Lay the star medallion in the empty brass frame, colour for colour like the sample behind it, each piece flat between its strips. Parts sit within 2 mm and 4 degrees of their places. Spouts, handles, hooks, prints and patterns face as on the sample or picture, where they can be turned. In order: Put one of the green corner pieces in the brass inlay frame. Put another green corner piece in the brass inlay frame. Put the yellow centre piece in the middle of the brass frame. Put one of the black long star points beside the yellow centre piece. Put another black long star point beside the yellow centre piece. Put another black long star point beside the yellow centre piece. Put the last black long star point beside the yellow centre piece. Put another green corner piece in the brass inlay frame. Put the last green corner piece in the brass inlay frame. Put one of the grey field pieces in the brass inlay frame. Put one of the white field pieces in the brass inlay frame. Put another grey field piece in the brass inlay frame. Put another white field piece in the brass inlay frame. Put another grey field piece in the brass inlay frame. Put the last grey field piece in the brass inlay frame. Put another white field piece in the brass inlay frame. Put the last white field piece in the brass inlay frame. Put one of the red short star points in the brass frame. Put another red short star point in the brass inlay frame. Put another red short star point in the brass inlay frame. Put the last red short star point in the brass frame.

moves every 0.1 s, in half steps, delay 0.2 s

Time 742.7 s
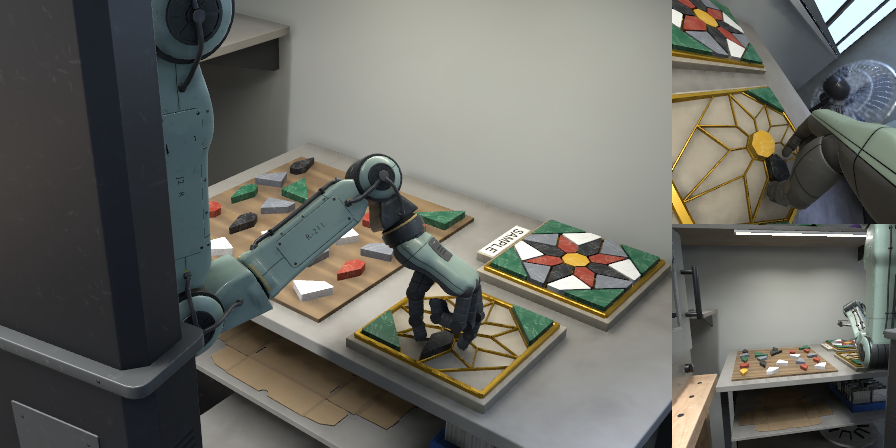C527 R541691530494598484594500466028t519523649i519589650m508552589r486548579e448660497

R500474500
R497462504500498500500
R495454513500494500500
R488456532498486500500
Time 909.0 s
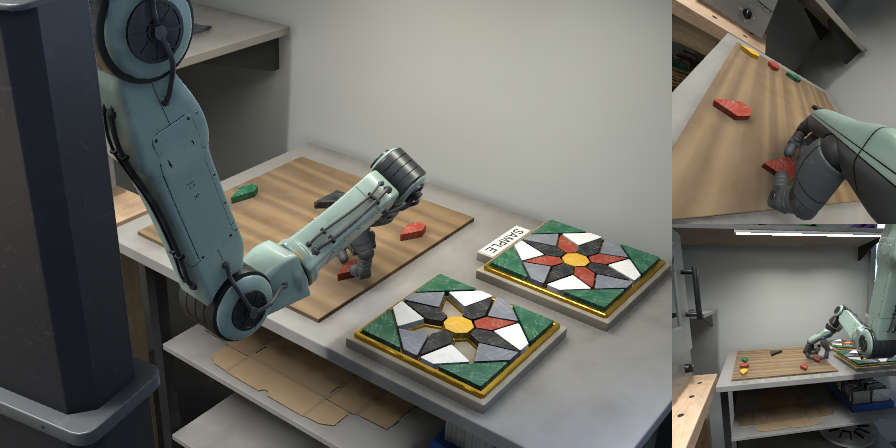C527 R507696588500600500460500592014t523532629i524579631m508551585r487548575e464656503

R500472500m500500496r500501497
R503456494500502500500
R507448487500506500500t500509496m500500496r500501497
R516452470500512500500
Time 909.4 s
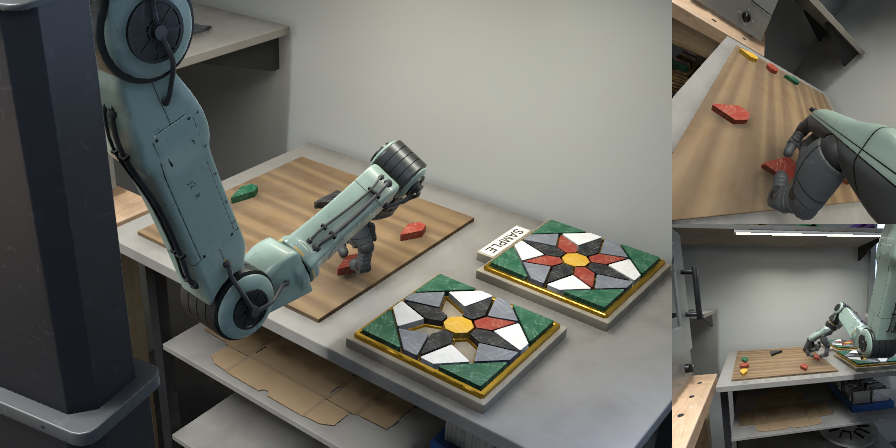C527 R507689587500600501461500592014t523532629i524578631m508552580r487549571e464656504

R527462452498520502500m500501497r500501497
R539474434498528502500
R545486423500532500500
R546498417500534500500m500502499r500502499
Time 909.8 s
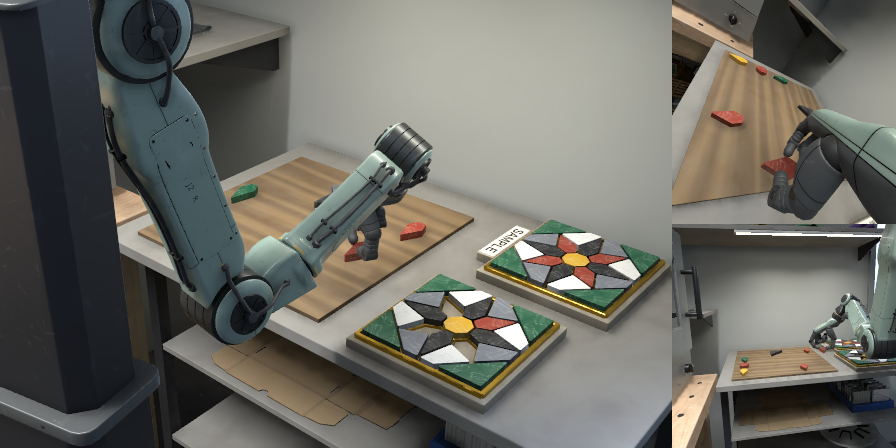C527 R513682577500600500474500597014t523532629i524578631m508553577r487550568e464657499

R548504417498536500500
R548510417498536500500
R548516417498534500500
R545520421498532500500
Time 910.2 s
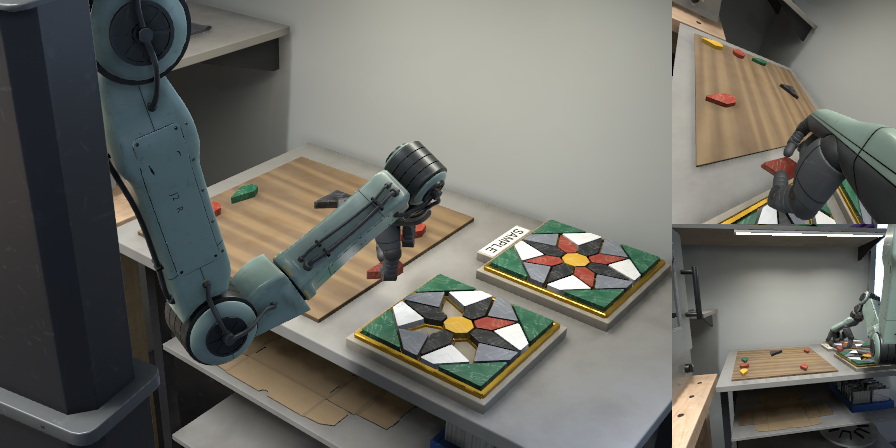C527 R523682559499600501501499600015t523532629i524578631m508554576r487552567e459659491

R540522428498530500500
R533520441498526498500
R527518456498520498500
R518514471498512500500
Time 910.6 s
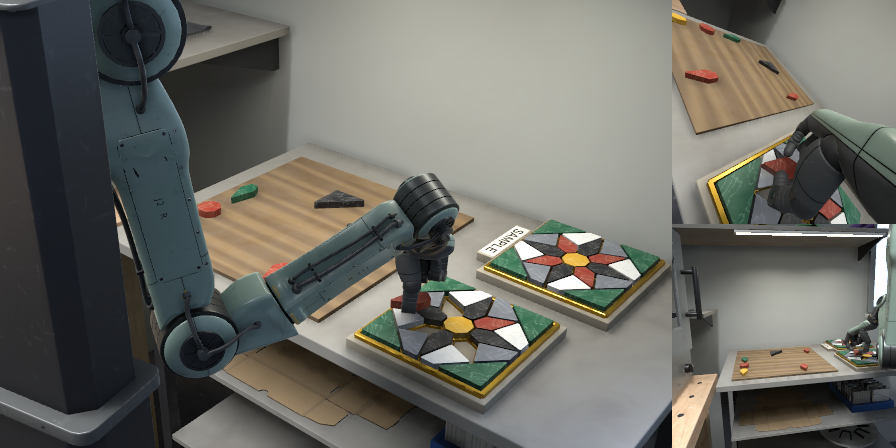C527 R532686543499600501524499597015t523532629i524578631m508554576r487552567e454659487

R511510484498508500500
R505506493
hold
hold
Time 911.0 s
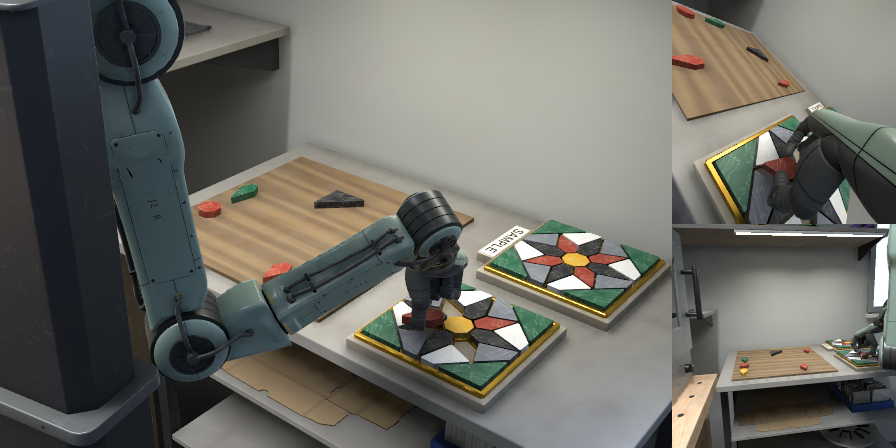C527 R535689539500600500530500595015t523532629i524578631m508554576r487552567e453660486

hold
hold
R500506502
R500512502
R498514500
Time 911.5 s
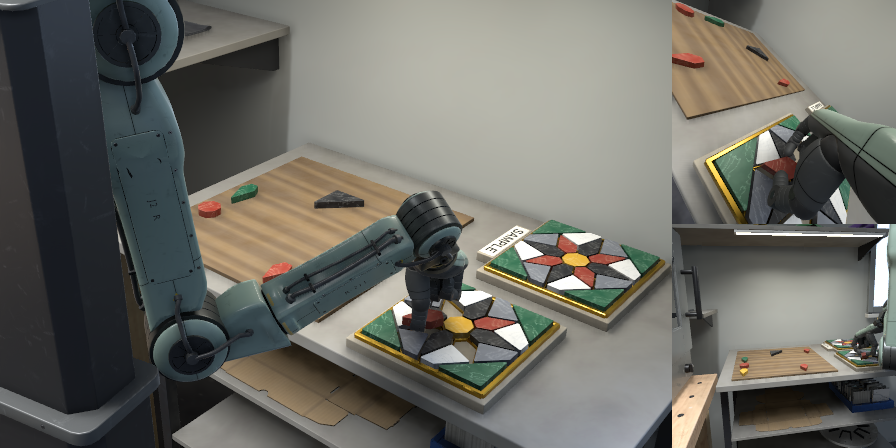C527 R535690539500600500530500595015t523532629i524578631m508554576r487552567e453660486

R500514500500500498500
R500512500
R500508500
hold
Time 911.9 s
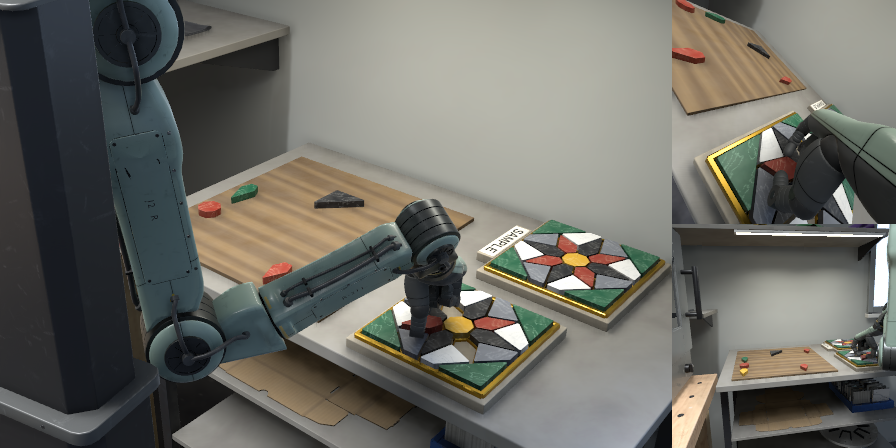C527 R535692539500600500530500595015t523532629i524578631m508554576r487552567e451660486

hold
Rt500507497i501493498
Rt500502499i500498499
Rt500499500i500501500
hold
Rt500498500i500501500
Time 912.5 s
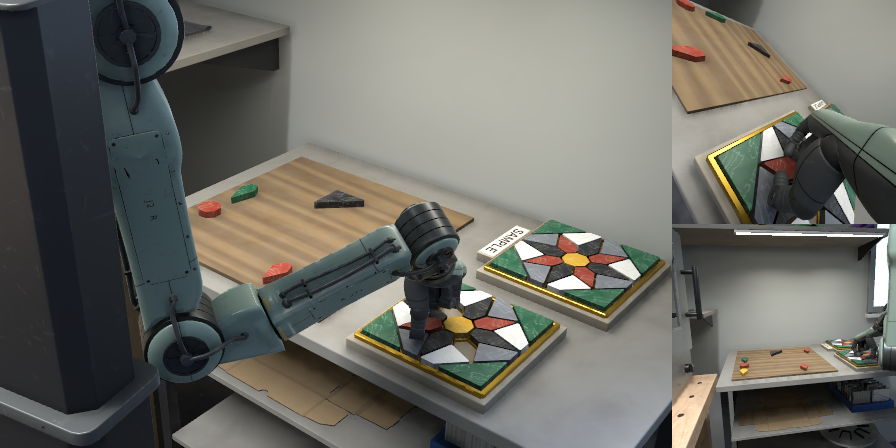C527 R535693539501600500530500595015t523532629i524578631m508554576r487552567e451660486

Rt500498500i500502500
Rt500497500i499504500
Rt500494500i499509500m500499504r500498503
Ri498511500m500498508r500497507
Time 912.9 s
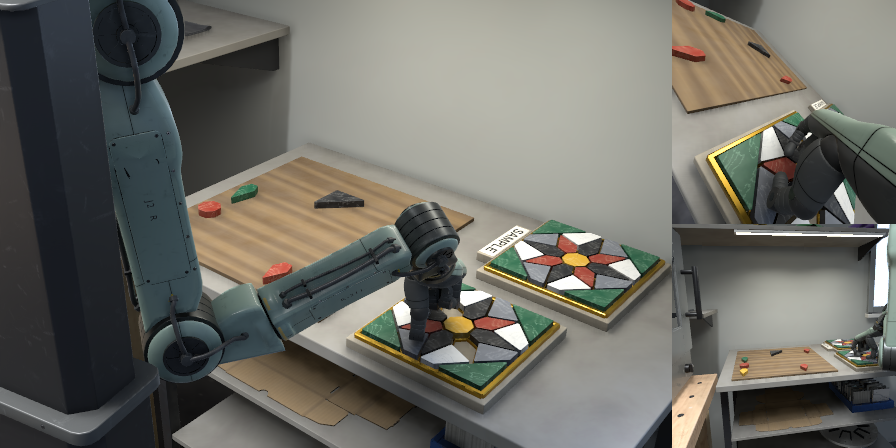C527 R535693539501600500530500595019t523529629i524580630m508554576r487552567e451660486

Rm500498509r500497508
Rt499500499i499503500m500499509r500498508
hold
Ri500499500m500500504r500500504
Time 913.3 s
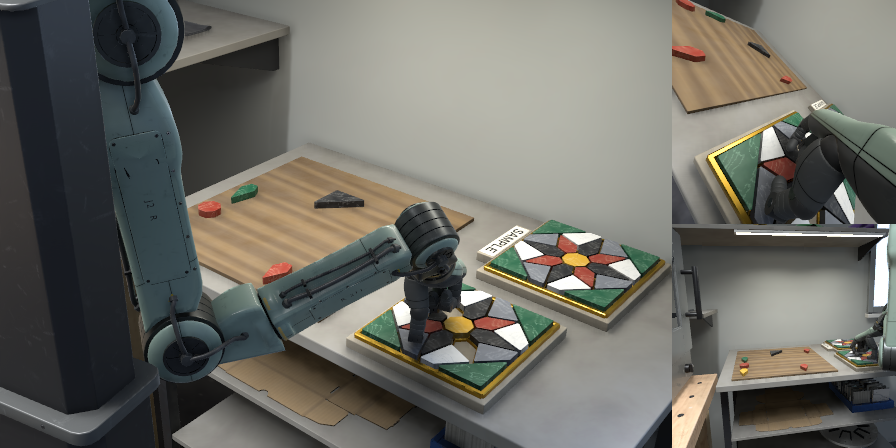C527 R535693539501600500530500595027t522525629i522590630m508552587r487548577e451660486

hold
R500498500i500499500
R500488500i500498500
R500478500
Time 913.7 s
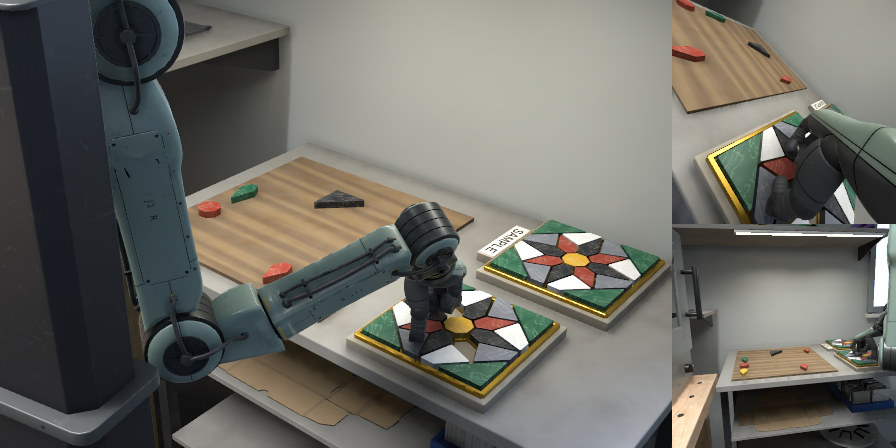C527 R535692539501600500530500595026t522525628i522589630m508552589r487549580e451660486

R495470503500498500500
R488462508500496502500
R474464520500490502500
R457472533500484500500
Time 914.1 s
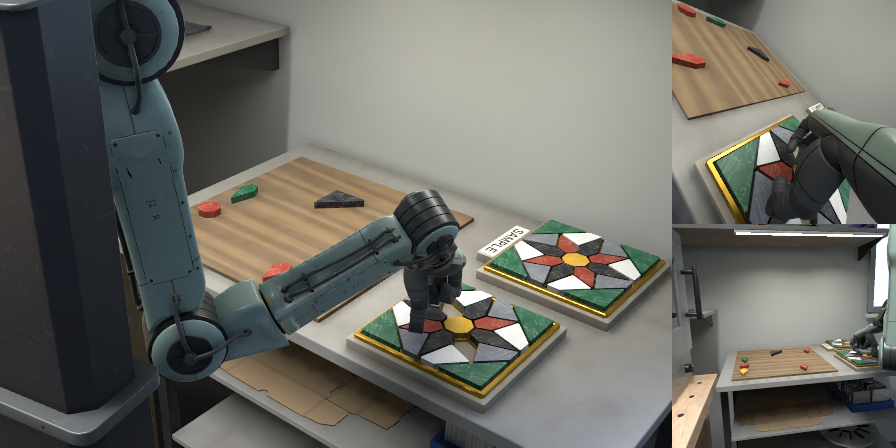C527 R534686540500600500529500596025t522525628i522588630m508552589r487549580e453660486

R441482546500480500500
R429490554500476500500
R426496557500474502500
R426500557502472502500
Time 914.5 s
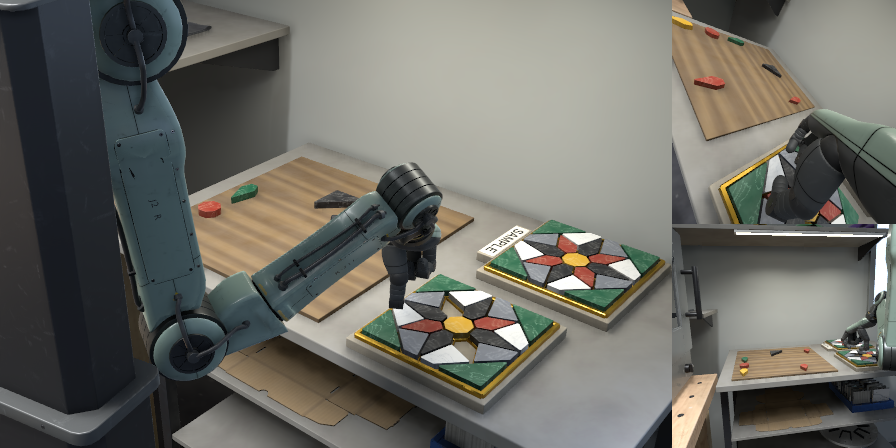C527 R522682549501600500514500599025t522525628i522588630m508552589r487549580e451660487

R426500555502472502500
R425502555502474502500
R424504557502474500500
R426508557502472500500
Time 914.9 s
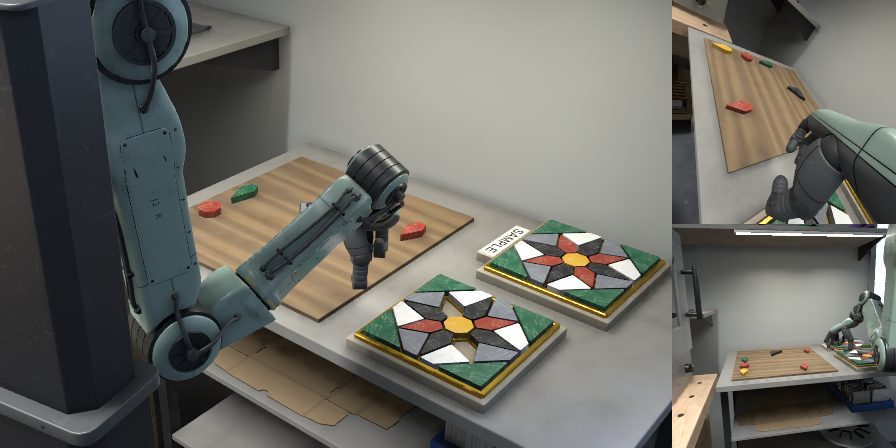C527 R503682563501600499491501600025t522525628i522588630m508552589r487549580e448660487

R426514557502472502500
R428522556502474502500
R431526554502476502500
R436530549502478502500
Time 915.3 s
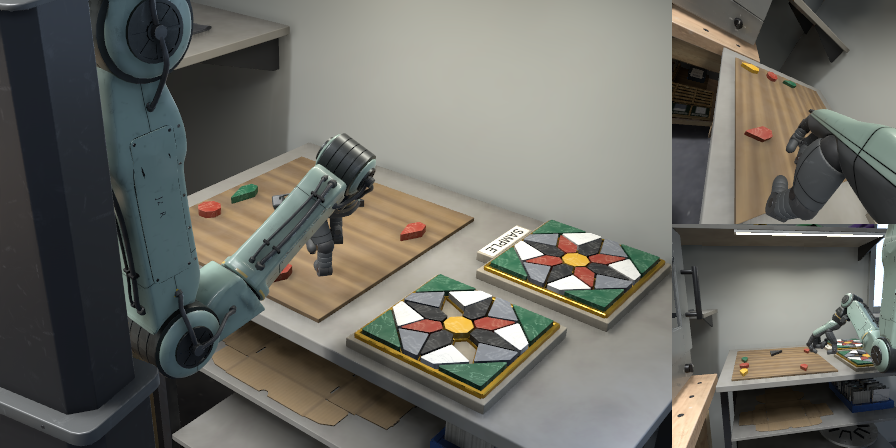C527 R489685574501600499473501596025t522525628i522588630m508552589r487549580e448660488

R448528539502482500500
R460524529502486500500
R476518520502490502500
R488514512502494502500
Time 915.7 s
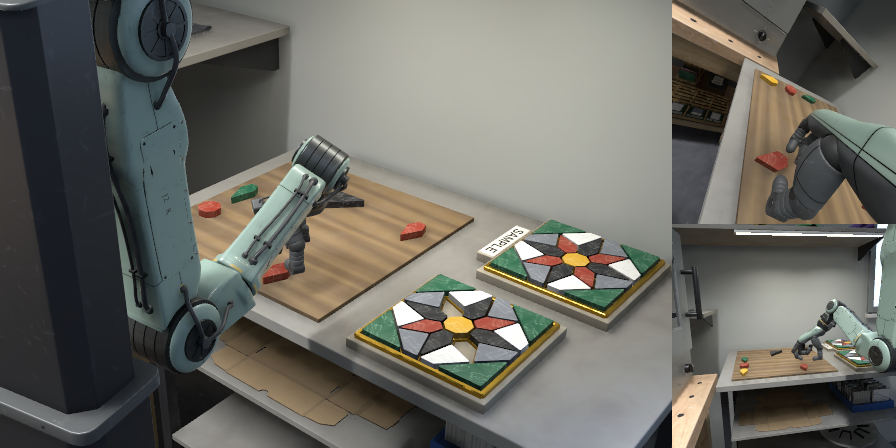C527 R477690583501600499460501592025t522525628i522588630m508552589r487549580e448660490

R495506507
R498502502
hold
hold
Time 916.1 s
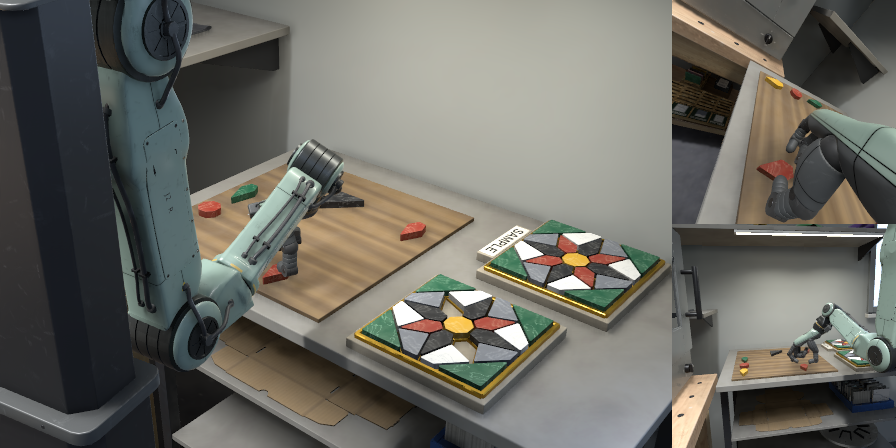C527 R475692585500600500457500590025t522525628i522588630m508552589r487549580e448660490

hold
R500510500t500503500i500497500
R500520498500498500500t500505500i500495500
R500520498
R500514500i500495500
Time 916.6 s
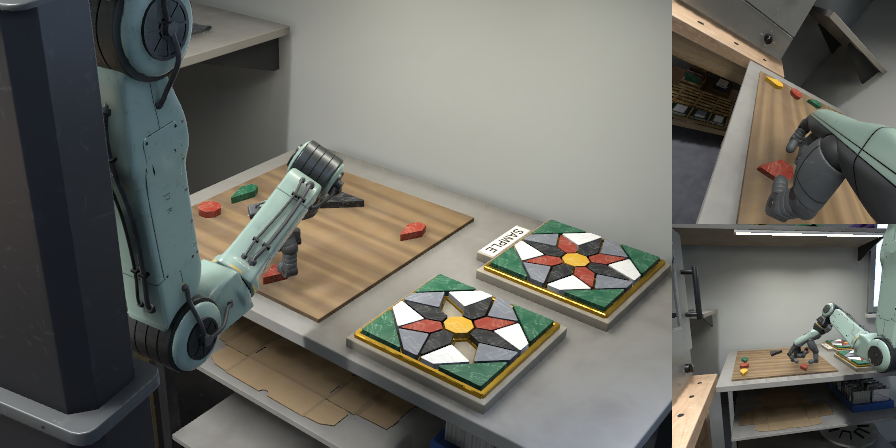C527 R475695584500600500457500590022t522527628i522585630m508552589r487549580e448660490

Rt500502500i500496500
Ri500496500
Rt500502500i500496500
Rt500503500i500496500
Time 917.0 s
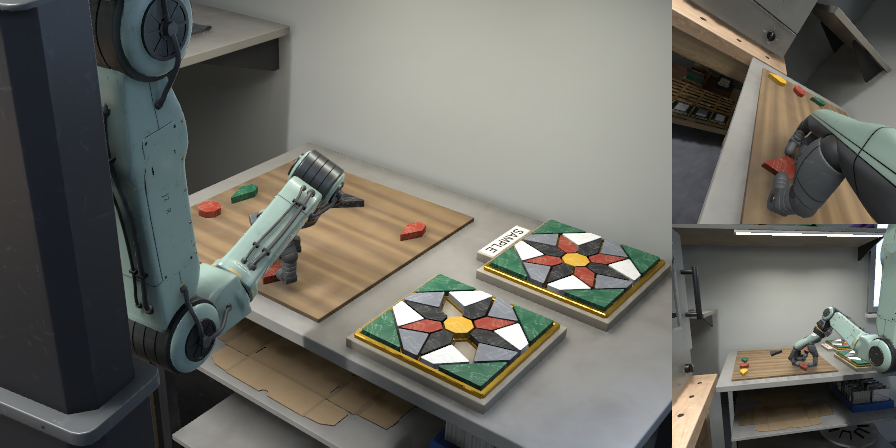C527 R475696584500600500457500590016t522531628i523580630m508552589r487549580e448660489

Rt501500500i500500501
Rt501502499i501497499m500500499r500500499
Rt501506498i501494497m500500496r500500496
Rt500508497i501492496
Rm500500496r500500496
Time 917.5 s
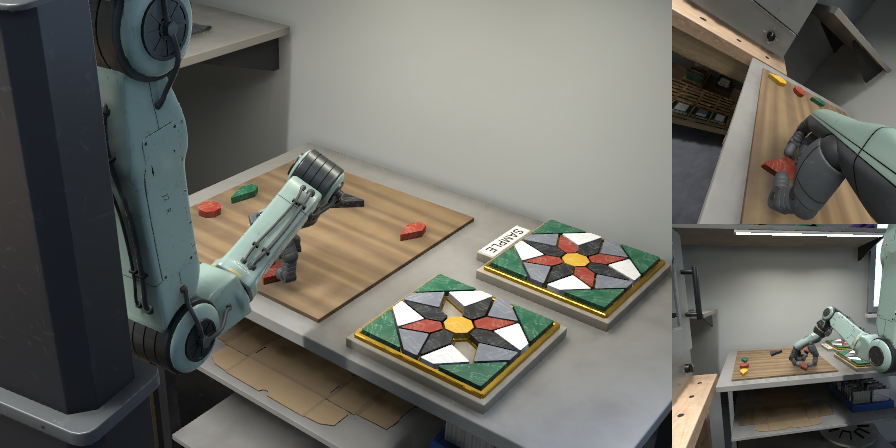C527 R475696584500600500457500590014t523532629i523579631m508552588r487549578e448660489

Rt501509497i502490496m500500496r500500497
R500500500m500500496r500500497
R500488500m500500496r500500497
R500472500t500509497m500500496r500501497
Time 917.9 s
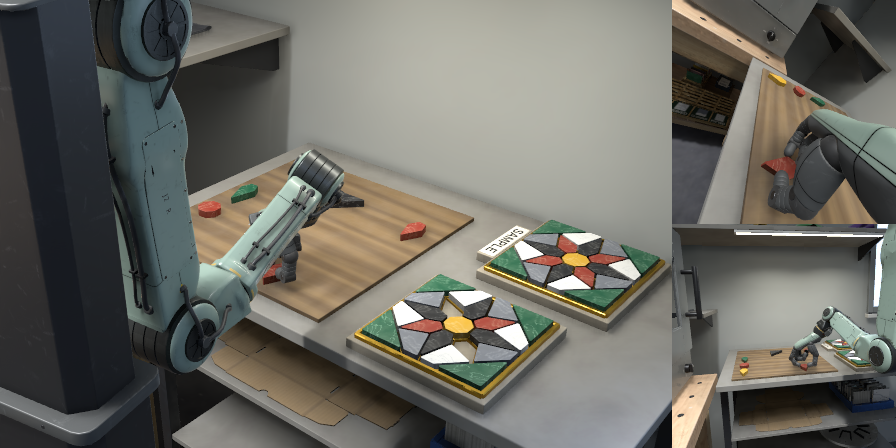C527 R475696584500600500457500590014t522532629i523579631m508552583r487549574e448660489

R502456500500502500500
R506446499500506500500t500509496m500500497r500501497
R515450495500514500500
R522460490500522500500m500501498r500501497
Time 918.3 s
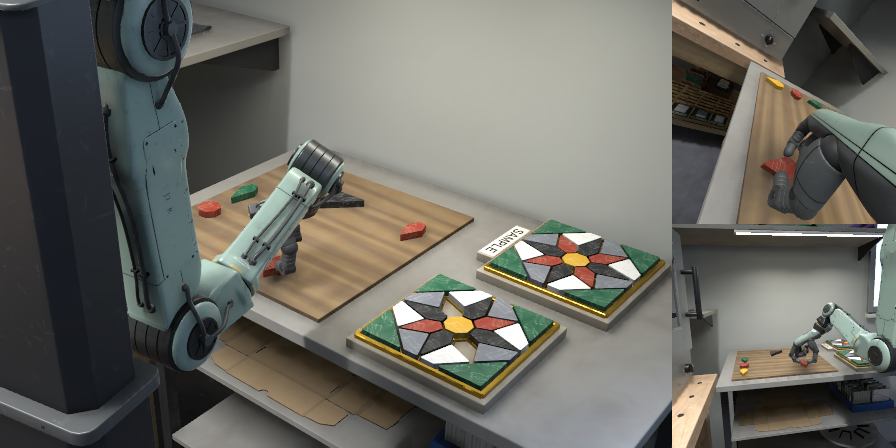C527 R475689584500600500458500591014t522532630i524578631m508552579r487550571e449660491

R531474486500528500500
R538486483500534500500
R540494481500536500500
R540498483500536500500
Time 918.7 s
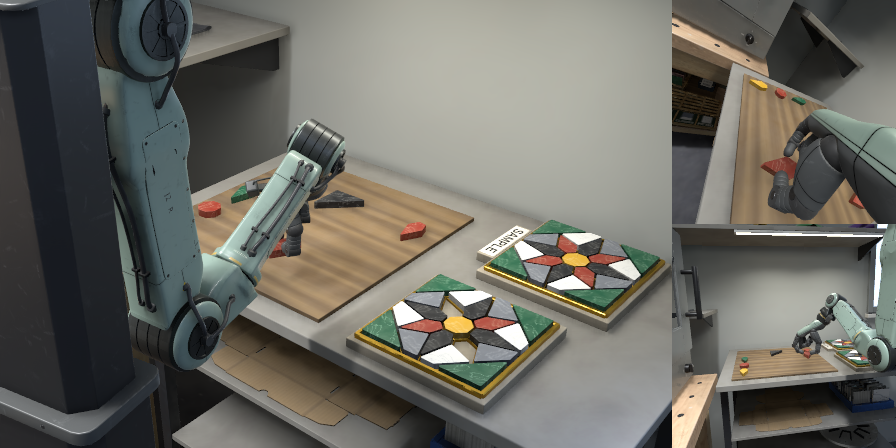C527 R482681581500600500479500598014t522532630i524578631m508553576r487551567e448660489

R540502483498536500500
R540500483498536498500
R540500481500536498500
R540500481500538498500
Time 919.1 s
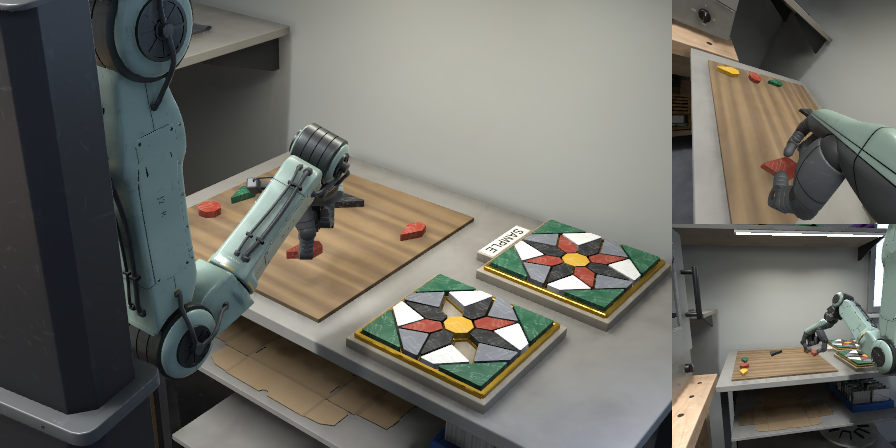C527 R490681578499600500503500600014t522532630i524578631m508553576r487551567e446660486

R540500483500538498500
R540498483500536500500
R540500483498536500500
R540500483498536498500
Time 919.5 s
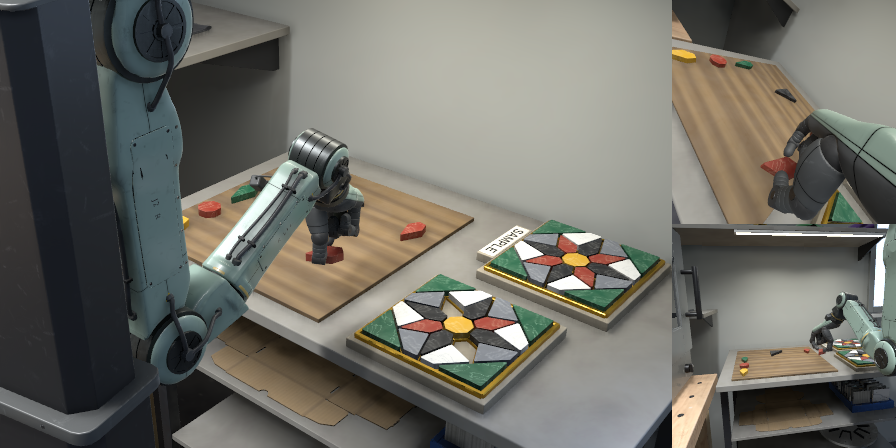C527 R500681573499600501535500594014t522532630i524578631m508553576r487551567e444660484

R538500483500536498500
R538500483500536500500
R538500483498536500500
R540500483498536498500
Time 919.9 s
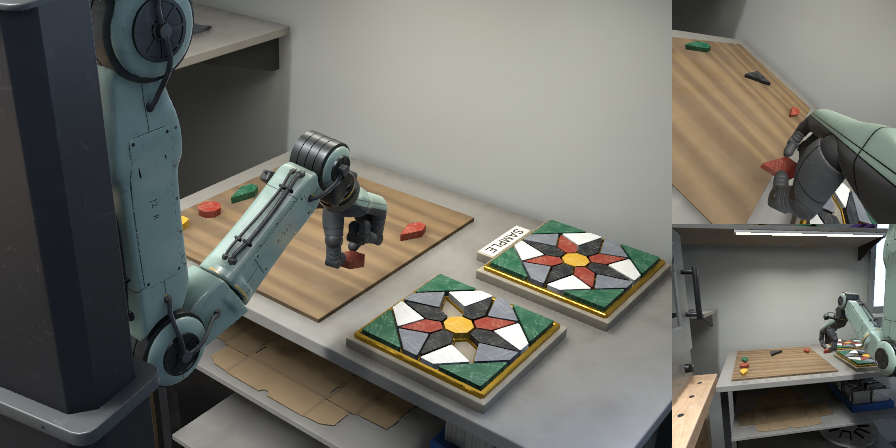C527 R508681570500600501557500582014t522532630i524578631m508553576r487551567e444660483

R540500483500538498500
R540500483500538500500
R540498483498536500500
R540498481498536498500
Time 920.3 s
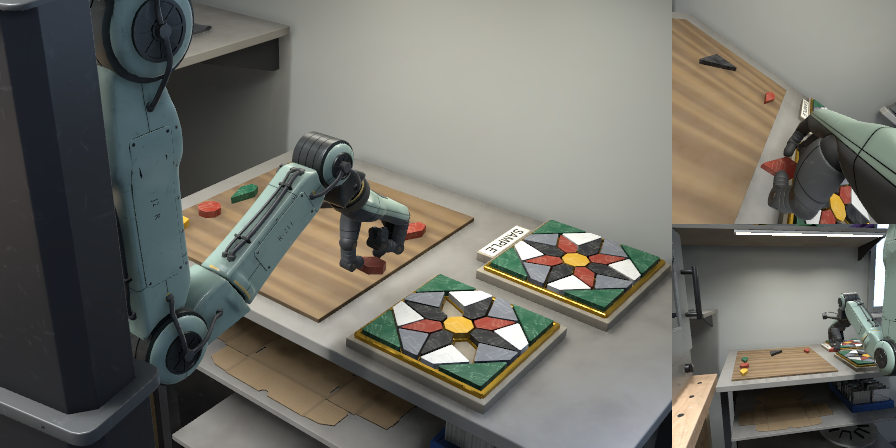C527 R518681566499600501580500560014t522532630i524578631m508553576r487551567e445660485

R540500481498536498500
R540500483500536500500
R540498483500536500500
R538500483498536500500
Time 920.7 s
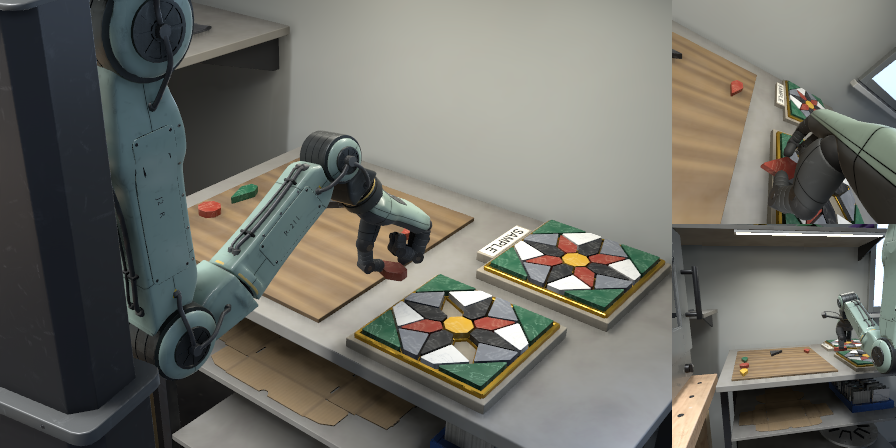C527 R526681562500600500592500539014t522532630i524578631m508553576r487551567e448660488

R540502483498536498500
R540504483498536500500
R540508483500536500500
R538514483500536500500
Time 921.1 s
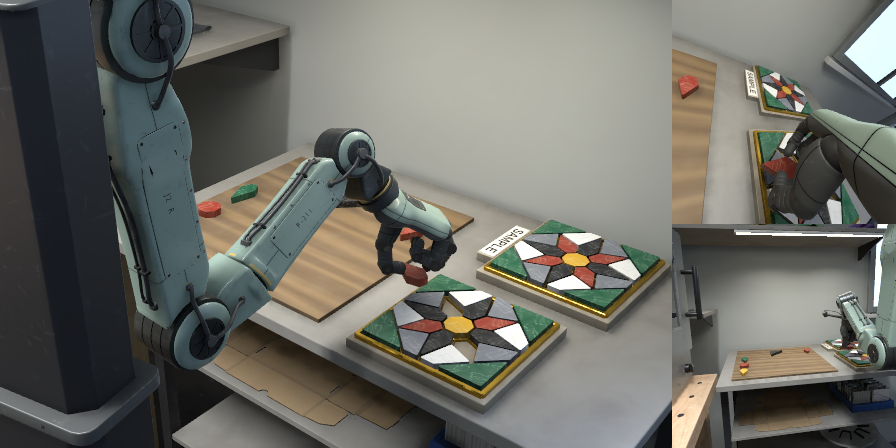C527 R535682558500600500599500512014t522532630i524578631m508553576r487551567e453659493

R537518485498534498500
R533520486498532498500
R527518487500526500500
R520516490500520500500
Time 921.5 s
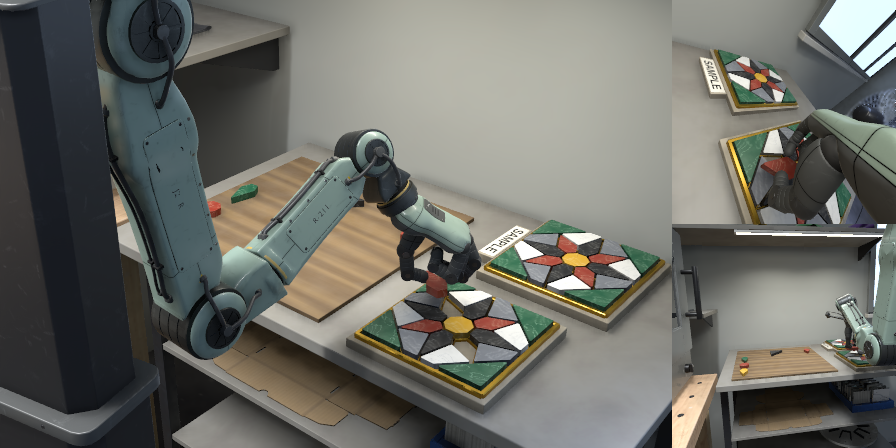C527 R544686554500600500598500482014t522532630i524578631m508553576r487551567e457658497

R513512494500512500500
R509508498500506500500
hold
R500500498498502498500
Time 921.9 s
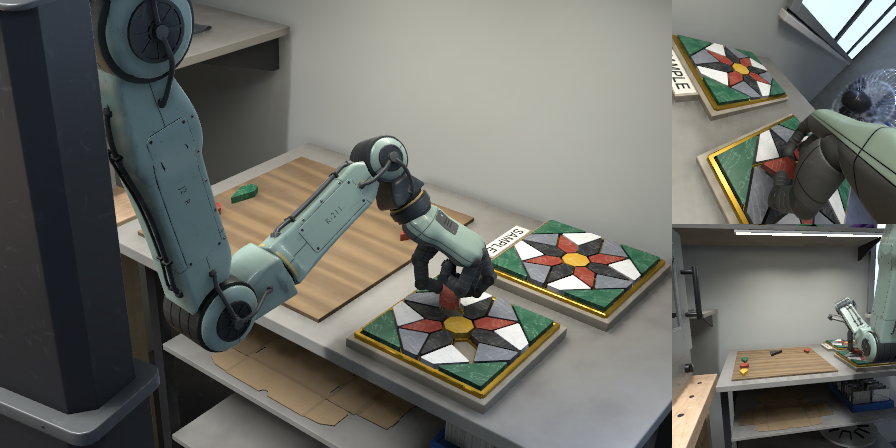C527 R547688553499600500596501472014t522532630i524578631m508553576r487551567e459658499

hold
R498502500500500500500
hold
R500500500
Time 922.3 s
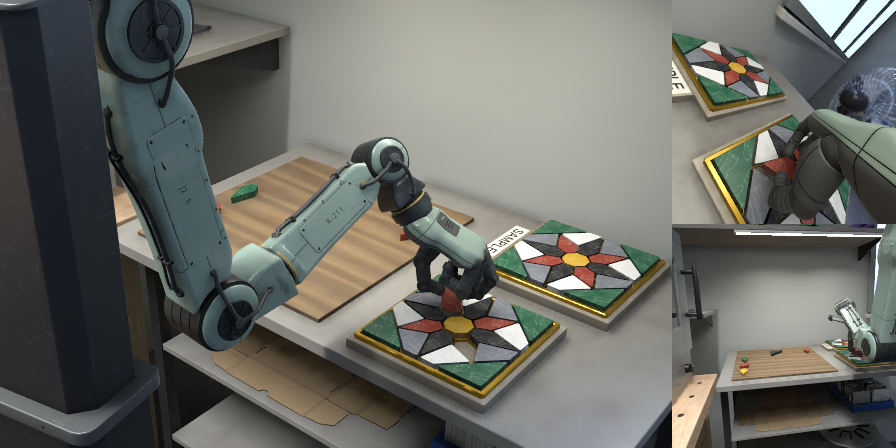C527 R547689552500600500595500470014t522532630i524578631m508553576r487551567e459658499

hold
hold
R502504502
R503510505500502500500
R502514502
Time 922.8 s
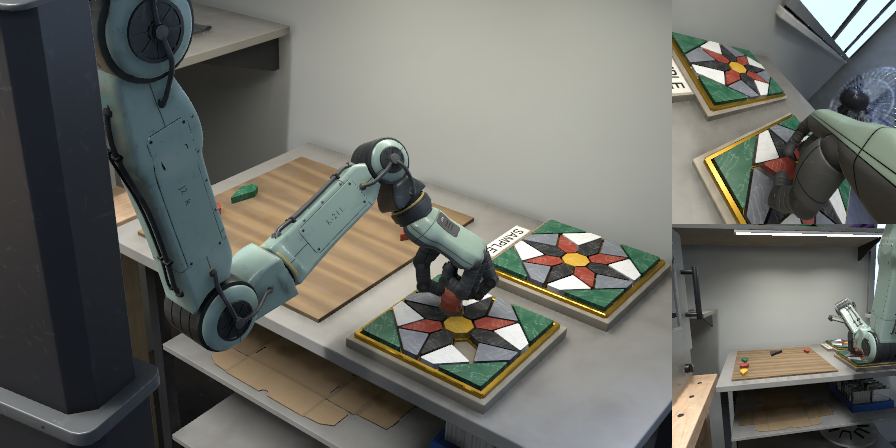C527 R548690553500600500595500470014t522532630i524578631m508553576r487551567e459658499

R500514500
R500512500
R500508500
hold
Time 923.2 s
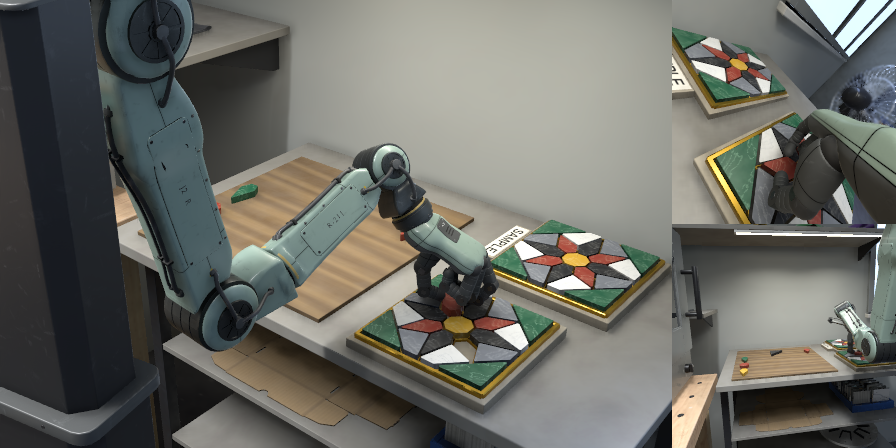C527 R548692553500600500595500470014t522532630i524578631m508553576r487551567e459658499

hold
hold
R500500500t500505498i500495499
Rt500499500i500499500
Ri500501500
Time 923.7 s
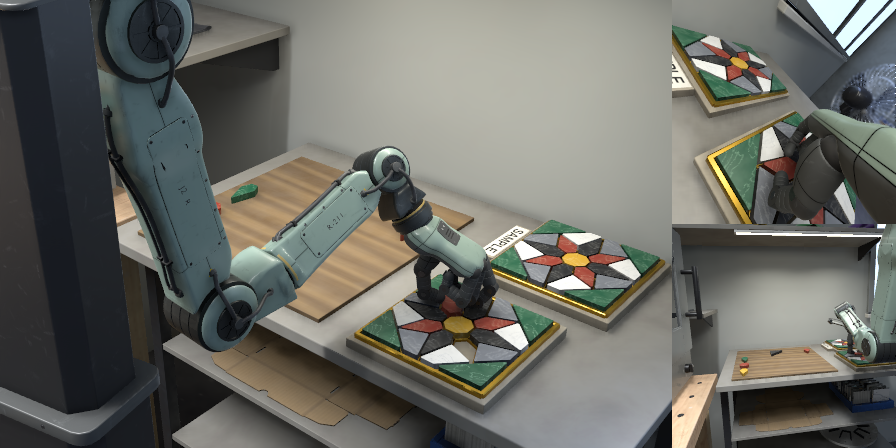C527 R548693553500600500595500470014t522532630i523578631m508553576r487551567e459658499

Rt500499500
Rt500499500i500502500
Rt500498500i500502500
Rt500495500i499507500m500500501r500500501
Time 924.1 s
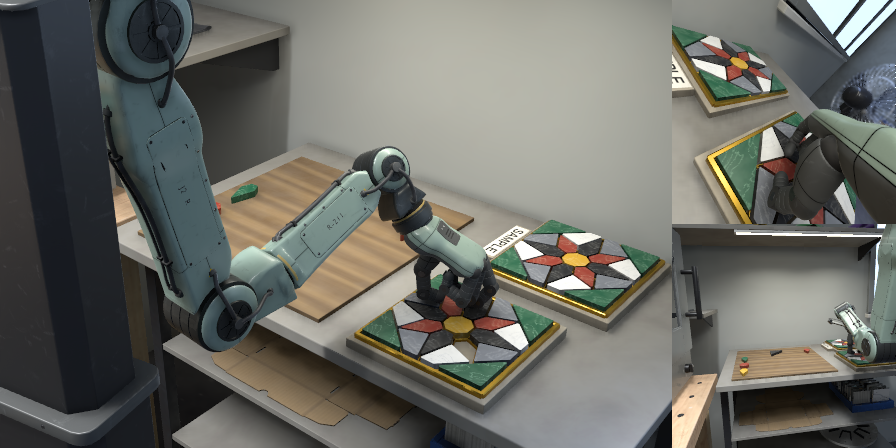C527 R548693553500600500595500470016t522531630i524579631m508553576r487551567e459658499

Rt500493501i499511500m500499506r500498506
Rt500495499i499508499m500500507r500499506
Rt500498499m500500507r500499507
Ri499500500m500500507r500499507
Rm500500506
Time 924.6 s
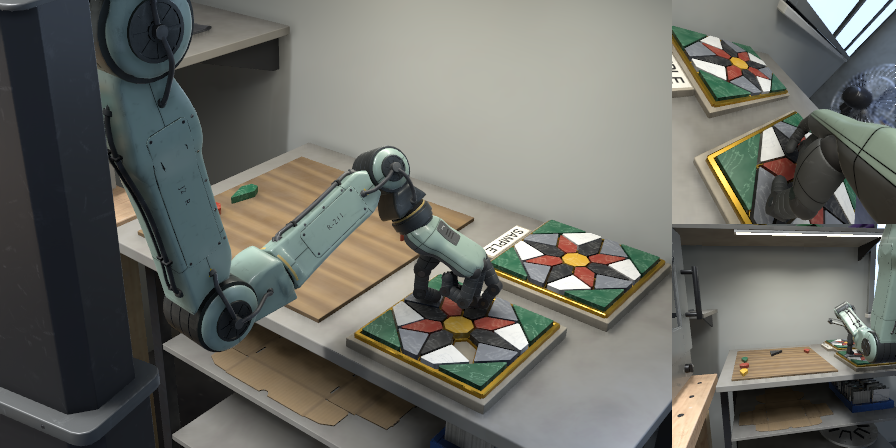C527 R548693553500600500595500470027t522524629i522589630m508553583r487549574e459658499

Ri500499500
Ri500499500
R500494500r500500501
R500484500
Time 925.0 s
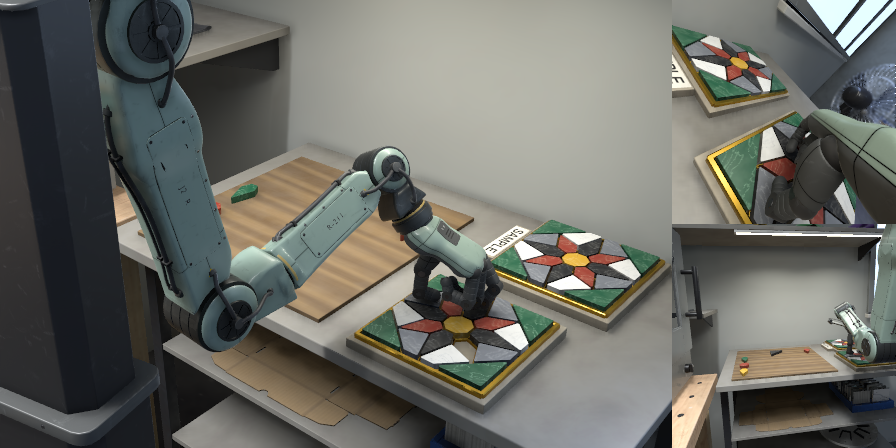C527 R548693553500600500595500470027t522524629i522588630m508553589r487548579e459658499

R499472504
R499464508
R496464524
R493468548
